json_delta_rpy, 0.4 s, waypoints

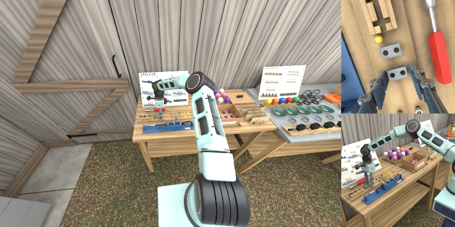R 643 133 33, 0 1 -100, 100 -2 0, 43. Base. Camera 0 126 725, 68 -8 -73, -12 -99 0

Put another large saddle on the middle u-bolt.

{"arm": {"rotation": {"roll": -0.4, "pitch": -0.2, "yaw": 0.1}, "grip": 0.03}, "base": {"forward": 0.0, "left": -0.3, "turn_left": 0.0}}
